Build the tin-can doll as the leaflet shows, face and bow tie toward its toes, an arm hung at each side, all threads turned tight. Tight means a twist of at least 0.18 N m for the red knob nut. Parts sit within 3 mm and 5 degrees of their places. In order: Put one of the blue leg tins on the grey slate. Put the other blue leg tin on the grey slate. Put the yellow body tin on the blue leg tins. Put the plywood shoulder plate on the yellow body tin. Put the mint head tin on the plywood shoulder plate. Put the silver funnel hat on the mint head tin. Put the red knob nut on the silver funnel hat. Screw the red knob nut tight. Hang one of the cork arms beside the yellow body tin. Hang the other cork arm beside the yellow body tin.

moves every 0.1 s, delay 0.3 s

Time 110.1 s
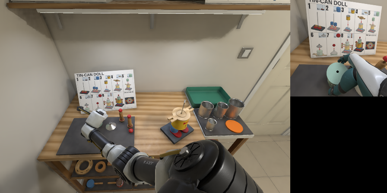C540 R420667391452587514528500596081t516499624i524595625m506596625r490540566l478539559e487619299 E449539

R500498499t500505500i500494500m500495500
Rt500505500i500494500m500495500
Rt501500500i500499500m500495500
Rt500499500m500495500
Rt500507500i499496500m500498499
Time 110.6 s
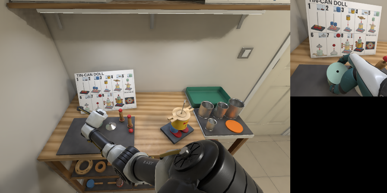C540 R420667391452587514528500596069t515504624i524587625m506588625r490540566l478539559e487619299 E449539

Rt500520499i499491500m500494499r500500497l501500498
Rt501531497i499486499m500489498
Rt502532496i499485499m500487498r500500497l501500497
Rt502532496i499482499m500485498r500500497
Rm500484498r500500497l500500498
Rr500500497l500500498
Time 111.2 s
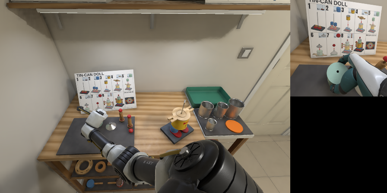C540 R420667391452587514528500596066t515506624i524586625m506587625r490540564l479539558e487619299 E449539

Rr500500497l500500498
R500497499
R500490499t503532496r500501497l500501498
R501481499
R504472501498499498500
R509466503495497497500r499501499l500501498
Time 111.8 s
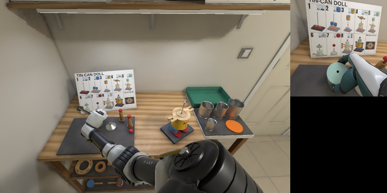C540 R420667391452587514528500596065t514506624i525585625m506587625r490540559l479540554e487619299 E449539

R517464506490492494500
R523467506485486492500
R525467505483479493500m499486498r500501499l500501499
R526465502483474494500
R529464498484470496500
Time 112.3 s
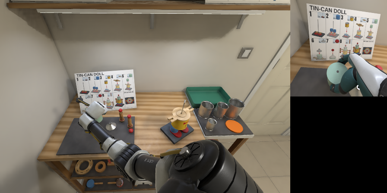C540 R424653393456590502522508597065t515506624i525585625m506586625r490541557l478541551e490617305 E449539

R532464495486468497500
R533466495489469499500
R530471495491472500500
R523477497494479500500
R516485498496486500500
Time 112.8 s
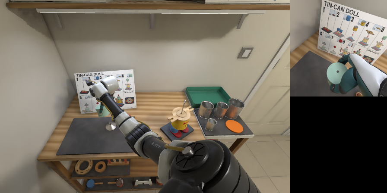C540 R439637391473588461478533592065t515506624i524585625m506586625r490542556l478542551e501607323 E449539

R508492499
R503496499
hold
hold
hold
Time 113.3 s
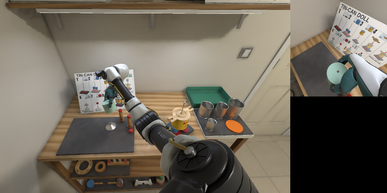C540 R448629390485585449454540579065t515506624i524585625m506586625r490542556l478542551e505602329 E449539

B500500496
B500500485
R501498498 B500500469
B500500453
B500500441
B500500435
